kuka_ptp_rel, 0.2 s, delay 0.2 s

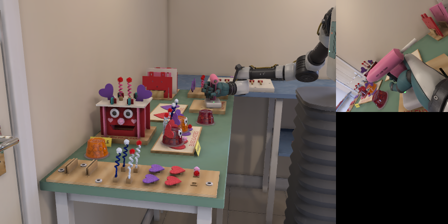R joints 7 52 70 147 -55 -14, 490 -375 100, 23 97 -6, 97 -23 9, 0, tips 0 23 122, 19 33 102, 5 35 102, -9 24 75, -20 31 95. Torso joints 360. Base. Camera 353 1205 434, 19 -95 -27, -98 -20 0

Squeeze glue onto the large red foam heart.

PTP_REL {A1 0.53, A2 0.33, A3 -1.70, A4 0.37, A5 -1.42, A6 -0.39}
GRIP(61.7)
SET_thumb({thumb_x 8.9, thumb_y -18.1, thumb_z 1.7})
SET_index({index_x 0.8, index_y 29.1, index_z 15.3})
SET_middle({middle_x -0.6, middle_y 32.2, middle_z 14.1})
SET_ring({ring_x -2.3, ring_y 48.1, ring_z 34.5})
SET_little({little_x -2.6, little_y 40.1, little_z 10.0})
